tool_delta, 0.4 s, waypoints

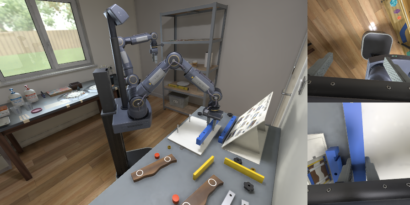R 340 562 742, 0 100 0, -74 0 67, 25. L -5 239 1403, 0 100 0, 21 0 -98, 110. Base. Camera 653, -3 44 90, 100 6 0

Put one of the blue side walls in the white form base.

R500500542500500500475 L500500500 B500500500
